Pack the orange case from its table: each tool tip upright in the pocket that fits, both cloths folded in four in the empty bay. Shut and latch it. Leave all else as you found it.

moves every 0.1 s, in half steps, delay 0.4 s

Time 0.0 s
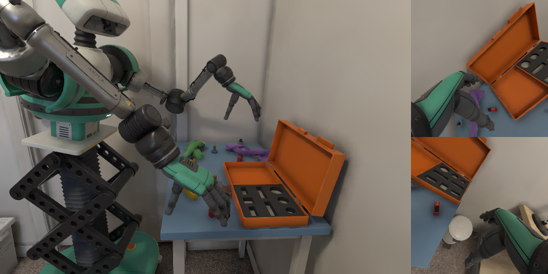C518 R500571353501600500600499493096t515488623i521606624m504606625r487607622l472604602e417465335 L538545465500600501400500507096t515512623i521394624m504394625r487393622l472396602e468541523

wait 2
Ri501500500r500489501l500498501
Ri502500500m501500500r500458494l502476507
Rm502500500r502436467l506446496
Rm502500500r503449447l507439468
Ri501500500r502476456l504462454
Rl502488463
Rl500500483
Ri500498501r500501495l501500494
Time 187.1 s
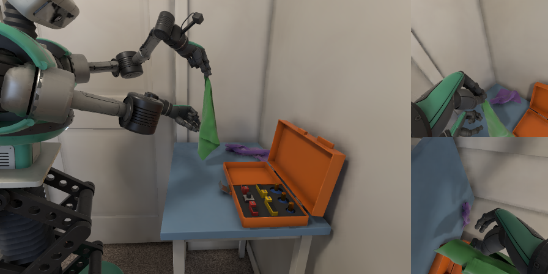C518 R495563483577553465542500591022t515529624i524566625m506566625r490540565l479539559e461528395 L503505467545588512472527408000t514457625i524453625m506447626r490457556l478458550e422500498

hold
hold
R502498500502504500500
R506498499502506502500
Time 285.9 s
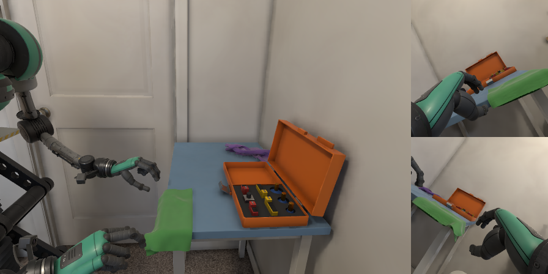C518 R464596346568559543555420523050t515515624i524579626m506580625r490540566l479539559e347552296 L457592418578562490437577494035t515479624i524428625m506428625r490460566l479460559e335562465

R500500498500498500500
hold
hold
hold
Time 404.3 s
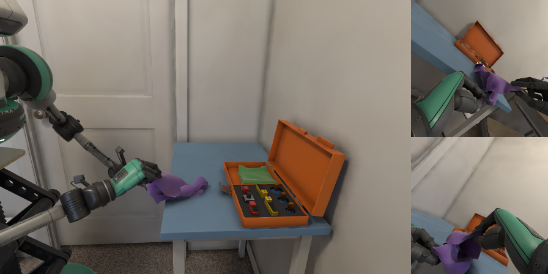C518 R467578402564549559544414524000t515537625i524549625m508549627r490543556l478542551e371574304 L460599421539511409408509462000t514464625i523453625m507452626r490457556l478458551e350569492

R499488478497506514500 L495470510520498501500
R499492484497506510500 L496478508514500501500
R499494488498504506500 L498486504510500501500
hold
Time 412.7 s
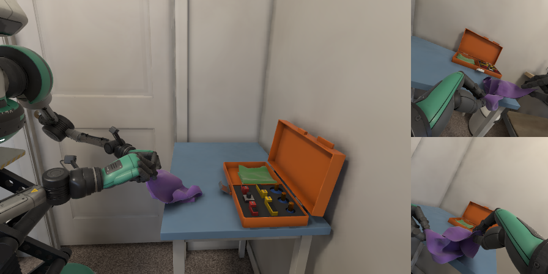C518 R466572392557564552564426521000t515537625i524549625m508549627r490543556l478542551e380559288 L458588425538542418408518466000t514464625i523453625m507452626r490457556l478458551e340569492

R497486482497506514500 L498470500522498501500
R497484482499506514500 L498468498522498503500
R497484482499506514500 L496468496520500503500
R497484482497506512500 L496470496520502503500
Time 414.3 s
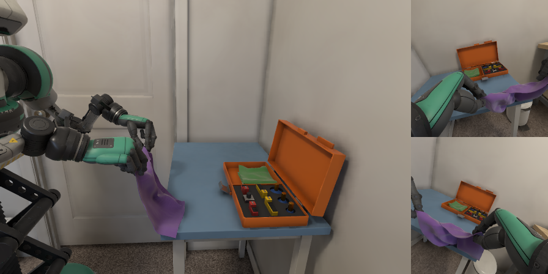C518 R462559377534585539590458511000t515537625i524549625m508549627r490543556l478542551e389538277 L456562423536584459407530480000t514464625i523453625m507452626r490457556l478458551e358570489

R498492494498502506500 L500484494510502501500
Ri498494498
L500498500
R500498500
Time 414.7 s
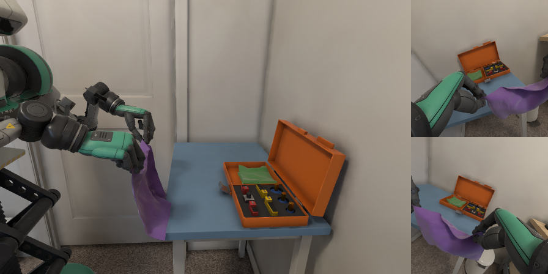C518 R461556374528589537594467508000t515537625i524549625m508549627r490543556l478542551e390535276 L455555421535589471406531484000t514464625i523453625m507452626r490457556l478458551e369568486

hold
hold
hold
hold
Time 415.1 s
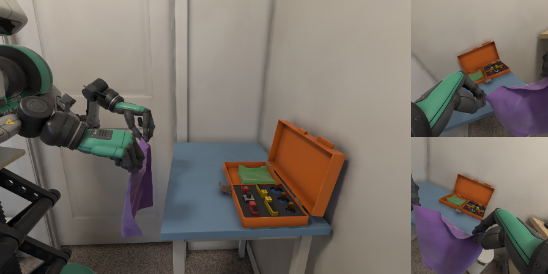C518 R461555374526589536595469508000t515537625i524549625m508549627r490543556l478542551e390534276 L456554421534590474406531486000t514464625i523453625m507452626r490457556l478458551e373567486

hold
hold
hold
hold
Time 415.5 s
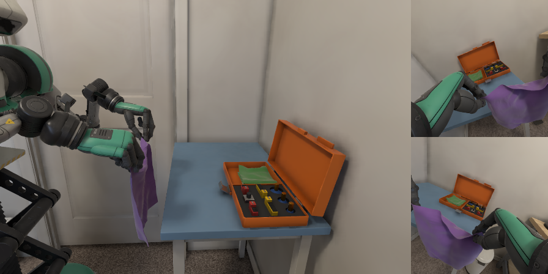C518 R461555374526589536595469508000t515537625i524549625m508549627r490543556l478542551e390534276 L456554421534590474406531486000t514464625i523453625m507452626r490457556l478458551e373567486

hold
hold
hold
hold
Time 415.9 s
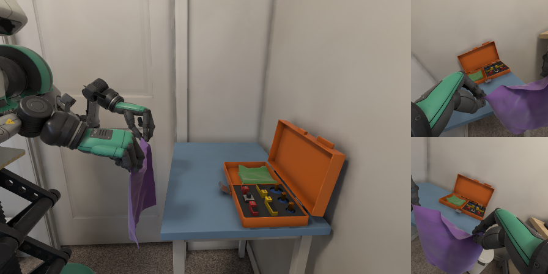C518 R461555374526589536595469508000t515537625i524549625m508549627r490543556l478542551e390534276 L456554421534590474406531486000t514464625i523453625m507452626r490457556l478458551e373567486

hold
hold
hold
hold
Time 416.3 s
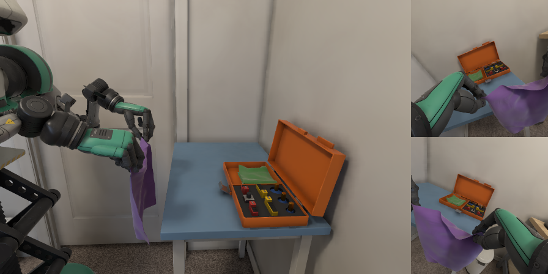C518 R461555374526589536595469508000t515537625i524549625m508549627r490543556l478542551e390534276 L456554421534590474406531486000t514464625i523453625m507452626r490457556l478458551e373567486

hold
hold
hold
hold
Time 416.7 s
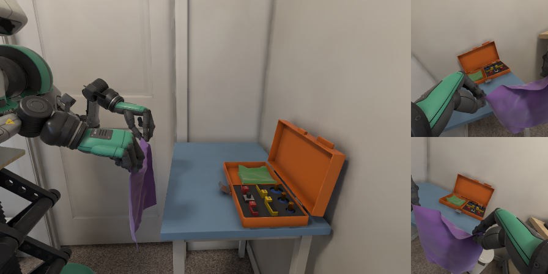C518 R461555374526589536595469508000t515537625i524549625m508549627r490543556l478542551e390534276 L456554421534590474406531486000t514464625i523453625m507452626r490457556l478458551e373567486

hold
hold
hold
hold
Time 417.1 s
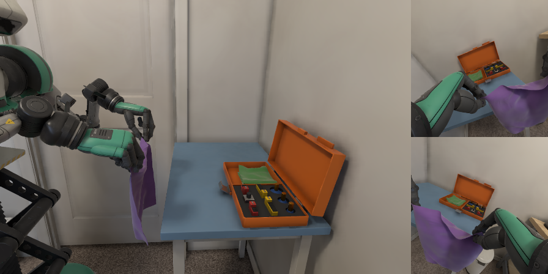C518 R461555374526589536595469508000t516537625i524549625m508549627r490543556l478542551e390534276 L456554421534590474406531486000t514464625i523453625m507452626r490457556l478458551e373567486

hold
hold
hold
hold
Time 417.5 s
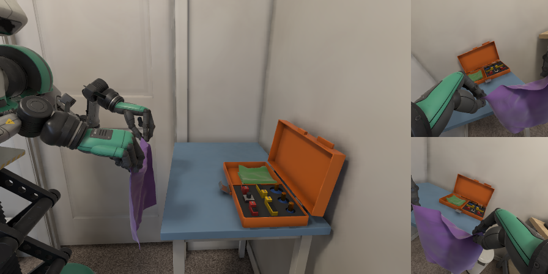C518 R461555374526589536595469508000t515537625i524549625m508549627r490543556l478542551e390534276 L456554421534590474406531486000t514464625i523453625m507452626r490457556l478458551e373567486

hold
hold
hold
hold
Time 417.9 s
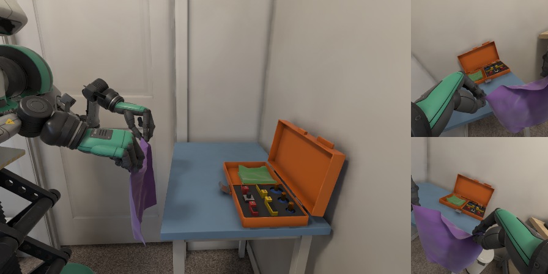C518 R461555374526589536595469508000t515537625i524549625m508549627r490543556l478542551e390534276 L456554421534590474406531486000t514464625i523453625m507452626r490457556l478458551e373567486

hold
hold
hold
hold
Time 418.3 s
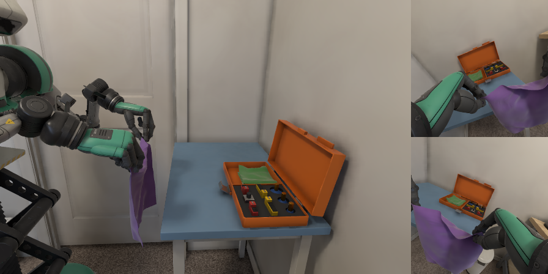C518 R461555374526589536595469508000t515537625i524549625m508549627r490543556l478542551e390534276 L456554421534590474406531486000t514464625i523453625m507452626r490457556l478458551e373567486

hold
hold
hold
hold
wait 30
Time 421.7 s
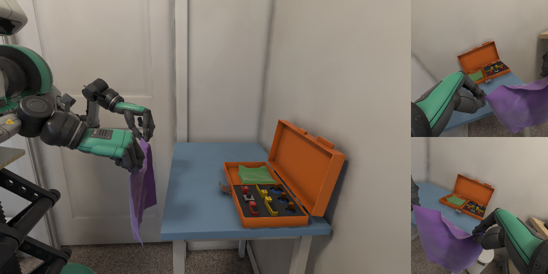C518 R461555374526589536595469508000t516537625i524549625m508549627r490543556l478542551e390534276 L456554421534590474406531486000t514464625i523453625m507452626r490457556l478458551e373567486

hold
hold
hold
hold
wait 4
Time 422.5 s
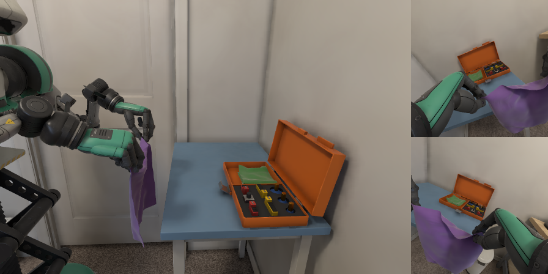C518 R461555374526589536595469508000t516537625i524549625m508549627r490543556l478542551e390534276 L456554421534590474406531486000t514464625i523453625m507452626r490457556l478458551e373567486

hold
hold
hold
hold
hold
